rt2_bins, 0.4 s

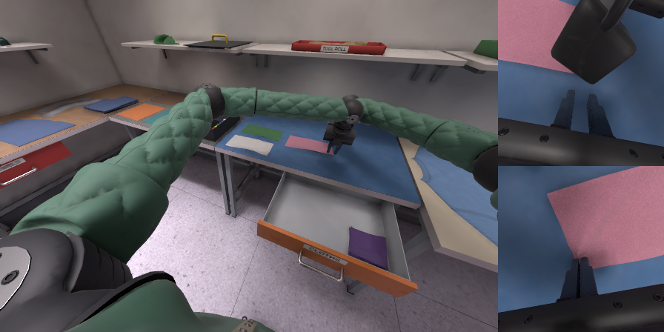R 1002 -63 774, 0 5 -100, 2 100 5, 2. L 867 -61 816, 24 -1 -97, -2 -100 1, 21. Base. Camera 142 34 1266, 69 31 -66, 41 -91 -1

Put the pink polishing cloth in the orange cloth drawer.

0 128 124 133 136 126 128 216 128 128 128 128 128 128 207 128 128 128
